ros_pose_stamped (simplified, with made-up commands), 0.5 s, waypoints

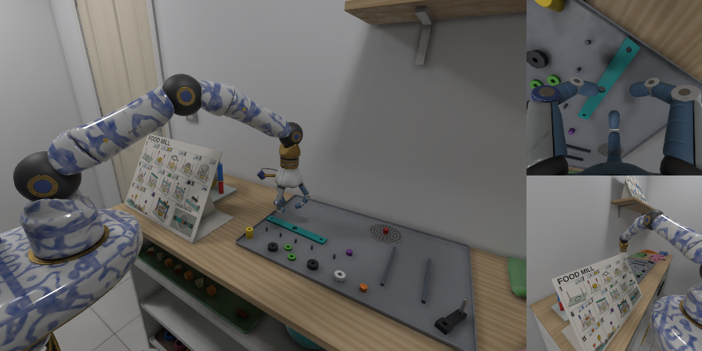R 578 -303 74, 0 0 -100, 100 -2 0, 48, tips 0 -32 134, 28 16 133, -27 16 133. Base. Camera -93 -669 504, 76 53 -38, 57 -82 0
pose: {position: {x: 0.5784, y: -0.3029, z: 0.0739}, orientation: {x: 0.714, y: 0.700, z: -0.001, w: 0.001}}
gripper: {position: 0.0478}
thumb: {thumb_x: 0.0000, thumb_y: -0.0324, thumb_z: 0.1343}
index: {index_x: 0.0276, index_y: 0.0159, index_z: 0.1330}
middle: {middle_x: -0.0273, middle_y: 0.0157, middle_z: 0.1330}
base: {forward: 0.0000, left: 0.0000, turn_left: 0.000}

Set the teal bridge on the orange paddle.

pose: {position: {x: 0.5752, y: -0.3433, z: 0.0493}, orientation: {x: 0.731, y: 0.683, z: -0.001, w: -0.001}}
gripper: {position: 0.0481}
thumb: {thumb_x: 0.0000, thumb_y: -0.0322, thumb_z: 0.1331}
index: {index_x: 0.0278, index_y: 0.0158, index_z: 0.1332}
middle: {middle_x: -0.0277, middle_y: 0.0161, middle_z: 0.1330}
base: {forward: 0.0000, left: -0.0001, turn_left: 0.000}
